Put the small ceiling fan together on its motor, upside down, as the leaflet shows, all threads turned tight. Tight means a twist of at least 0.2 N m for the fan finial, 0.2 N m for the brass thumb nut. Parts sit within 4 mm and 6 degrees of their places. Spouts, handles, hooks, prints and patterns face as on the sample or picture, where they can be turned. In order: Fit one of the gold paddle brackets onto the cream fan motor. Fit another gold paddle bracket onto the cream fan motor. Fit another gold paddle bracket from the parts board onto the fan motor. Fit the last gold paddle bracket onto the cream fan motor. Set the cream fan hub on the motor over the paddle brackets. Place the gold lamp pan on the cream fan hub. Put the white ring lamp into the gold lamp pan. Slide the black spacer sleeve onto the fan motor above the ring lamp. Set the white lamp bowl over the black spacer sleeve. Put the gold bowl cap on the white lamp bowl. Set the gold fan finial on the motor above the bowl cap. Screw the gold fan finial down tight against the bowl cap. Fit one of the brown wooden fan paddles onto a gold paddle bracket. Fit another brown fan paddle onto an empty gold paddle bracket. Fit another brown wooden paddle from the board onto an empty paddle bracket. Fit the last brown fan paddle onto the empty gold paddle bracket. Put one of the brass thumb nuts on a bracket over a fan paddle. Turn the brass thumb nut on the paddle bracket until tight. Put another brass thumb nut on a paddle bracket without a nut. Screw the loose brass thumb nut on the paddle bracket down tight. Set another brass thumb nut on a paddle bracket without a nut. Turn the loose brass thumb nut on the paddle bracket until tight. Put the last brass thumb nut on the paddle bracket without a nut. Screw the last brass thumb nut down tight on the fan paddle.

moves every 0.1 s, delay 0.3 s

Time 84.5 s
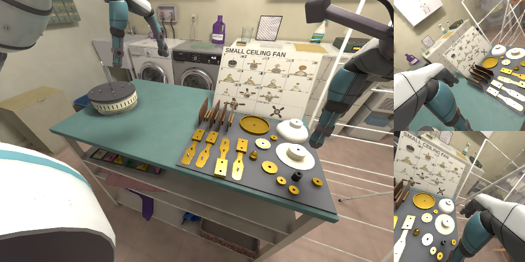C541 R569545311500600501570500572119t521486652i530630654m506630655e635501213 L464526362500600500431500427119t521514652i530370654m506370654e358543328 E544541

hold
R500499500 L500499500
R500494500e502507504 L500495500e501497502
R500489500e502510507 L499489499e503494503
R499484500e501507507 L500483499e503489503
R499480500e500501506 L500480500e502484502
R499475499e499496505 L499476500e502479502
R500471500e498492504 L499471500e502476503
R500473500e498492504 L500472500e503477504
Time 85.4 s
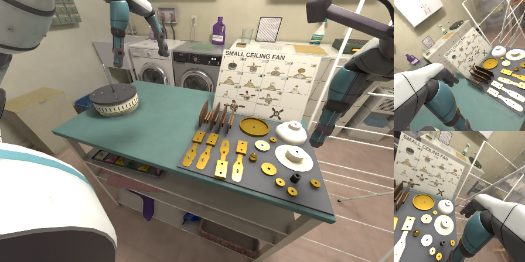C541 R570545311500600501570500572119t521486652i530630654m506630655e636507215 L464526363500600500431500427119t521514652i530370654m506370654e360545330 E544541

R500476500e498490503 L500476500501500500500e502479502
R500476500e498488502 L501476500e501479501
R500476500501500499500e498486501 L500476500e500478500
R500476500e498485501 L500475499e500476500
R500475500e497484501 L500475499e500476500
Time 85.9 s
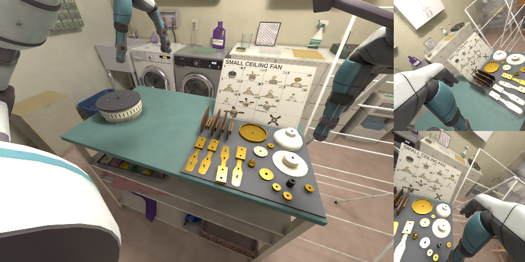C541 R572543313500600501570500572119t521486652i530630654m506630655e637515220 L466524365500600500431500427119t521514652i530370654m506370654e363545333 E544541

R500473500e497483502 L500474500e500476500
R499475500e497483501 L500474500e500476500
R499476500e497483500 L499475500e499476499
R500476500e497482499 L499476500500500499500e499476498
R500475500e497482499 L500476500e498476498
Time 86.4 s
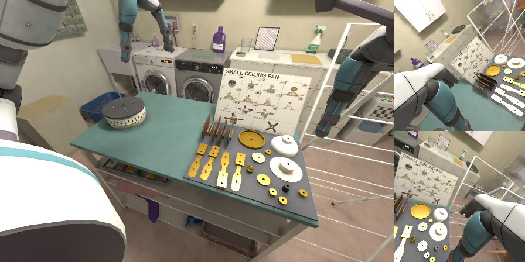C541 R574543315501600502570498572119t521486652i530630654m506630655e638519222 L468524366500600501431501428119t521514652i530370654m506370654e365544336 E544541

R500479500e497485499 L500480499e498480498
R500480500e496486499 L500480499e499479499
R500477500e496483498 L500477500e499476498
R500477500e495482497 L500476500e498475498
R499476499e494483497 L499476500e497473497
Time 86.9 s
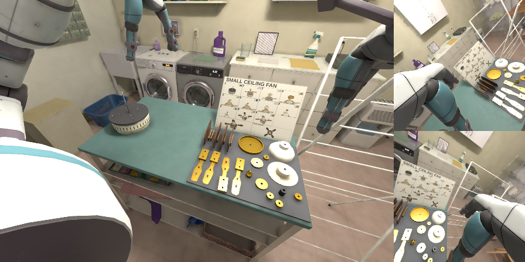C541 R576543318500600502570499572119t521486652i530630654m506630655e639524225 L471524369501600500431501427119t521514652i530370654m506370654e367546338 E544541

R499476500e494483496 L499475500e497472496
R500477500e493484496 L500477500e496471496
R500482500e493489496 L501481500e496475496
R501487501e492492495 L501486501e496478495
R501493501e492497495 L501491502500500500500e496482495
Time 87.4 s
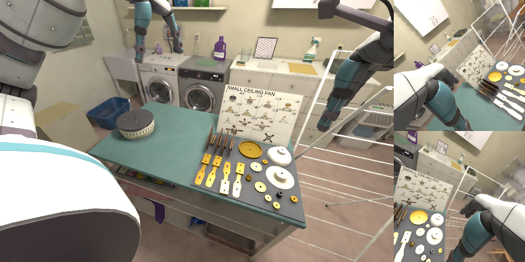C541 R581545322500600502570498571119t521486652i530630654m506630655e640529228 L475527374501600501431501428119t521514652i530370654m506370654e370547341 E544541

R501500501499500501500e495506498 L501498502500500501500e498490497
R500504501e498510502 L501503501e501498500
Re500506503 L501501501500500500500
hold
hold
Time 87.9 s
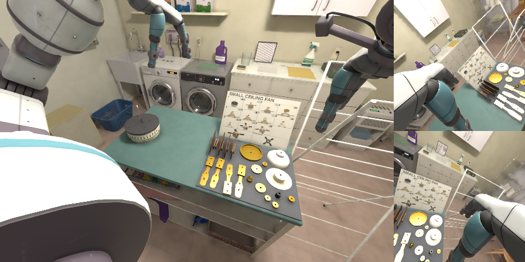C541 R586552329500600501570499572119t521486652i530630654m506630655e642539232 L481533380500600500431500428119t521514652i530370654m506370654e374549345 E544541

L499498498
hold
B500501501
B500503501
B500506502
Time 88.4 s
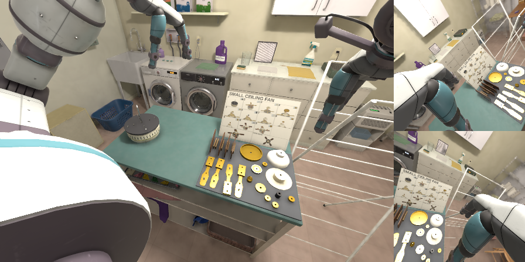C541 R586552328499600500570500571119t521486652i530630654m506630655e642540232 L481533380500600500431500428119t521514652i530370654m506370654e374549345 E544541

B500508503
B500511504
R499499500 B500513505
B499515506
B499517507
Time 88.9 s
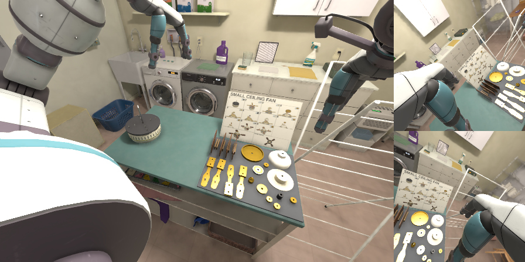C541 R586552328499600501570500571119t521486652i530630654m506630655e641540232 L481533380500600500431500428119t521514652i530370654m506370654e373549345 E544541

B499519507
B500522508
B500524509
B500526510
B499527511
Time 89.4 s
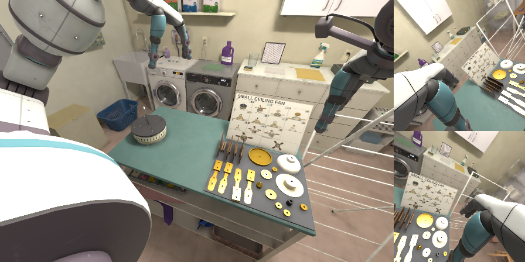C541 R586552328499600501570500571119t521486652i530630654m506630655e642540232 L481533380500600500431500428119t521514652i530370654m506370654e374549345 E544541

B499529511
B499530512
B499532513
B499534514
B499536514
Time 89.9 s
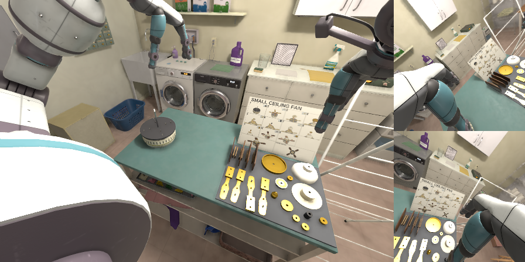C541 R586552328499600500570500571119t521486652i530630654m506630655e642540232 L481533380500600500431500428119t521514652i530370654m506370654e374549345 E544541

B499537514
B499538514
B499539515
B499540515
B498541516
